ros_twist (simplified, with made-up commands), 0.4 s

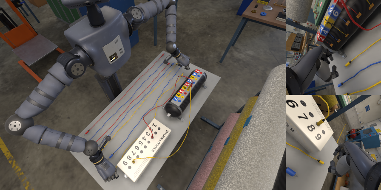R 441 -487 85, 4 -35 -94, 100 9 1, 10, tips 18 29 106, 17 65 108, 7 43 74, -10 41 66, -22 39 59. L 370 412 98, 0 34 -94, -100 0 0, 10, tips 17 -29 106, 18 -65 108, 6 -43 74, -10 -40 66, -22 -39 59. Base. Camera 661 -359 978, -38 37 -85, 78 63 -8

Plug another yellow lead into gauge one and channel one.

right_twist: {linear: {x: -0.012, y: -0.066, z: -0.121}, angular: {x: -0.14, y: -0.04, z: -0.06}}
right_gripper: {position: 0.011}
right_thumb: {thumb_x: 0.000, thumb_y: 0.000, thumb_z: 0.000}
right_index: {index_x: 0.000, index_y: 0.000, index_z: 0.000}
right_middle: {middle_x: 0.000, middle_y: 0.000, middle_z: 0.000}
right_ring: {ring_x: 0.000, ring_y: 0.000, ring_z: 0.000}
right_little: {little_x: 0.000, little_y: 0.000, little_z: 0.000}
left_twist: {linear: {x: 0.004, y: 0.031, z: -0.147}, angular: {x: 0.18, y: -0.04, z: 0.12}}
left_gripper: {position: 0.010}
left_thumb: {thumb_x: 0.000, thumb_y: 0.000, thumb_z: 0.000}
left_index: {index_x: 0.000, index_y: 0.000, index_z: 0.000}
left_middle: {middle_x: 0.000, middle_y: 0.000, middle_z: 0.000}
left_ring: {ring_x: 0.000, ring_y: 0.000, ring_z: 0.000}
left_little: {little_x: 0.000, little_y: 0.000, little_z: 0.000}
cmd_vel: {linear: {x: 0.000, y: 0.000}, angular: {z: 0.000}}
